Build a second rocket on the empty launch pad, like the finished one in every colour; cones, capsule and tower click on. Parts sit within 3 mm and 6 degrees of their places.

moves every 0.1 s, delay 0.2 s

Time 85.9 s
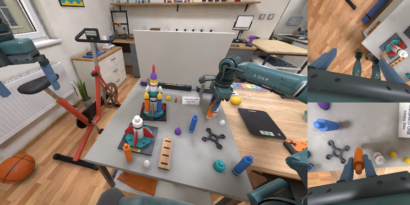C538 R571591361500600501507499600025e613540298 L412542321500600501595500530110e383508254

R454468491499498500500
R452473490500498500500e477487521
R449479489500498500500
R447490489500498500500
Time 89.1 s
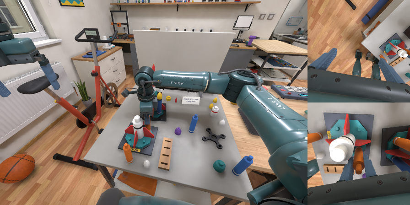C538 R492597343500600500497500600025e565543327 L412542321500600501595500530110e383508254

R500501500500500500513
hold
hold
hold
R500493500
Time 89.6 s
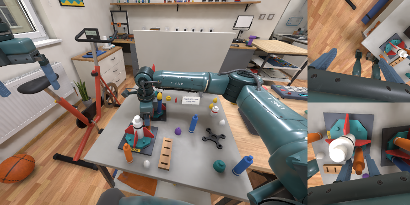C538 R492597343500600500497500600038e565543326 L412542321500600501595500530110e383508254

R500483500
R506472500500501500500
R515464501500503500500
R528470502499506500500
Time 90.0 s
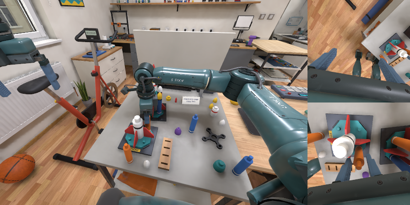C538 R493590343499600500497500600038e566540326 L412542320500600501595500530110e383508254

R543487503499508500500
R552500504500510500508
R555505503500510500500
R554507503499510500500
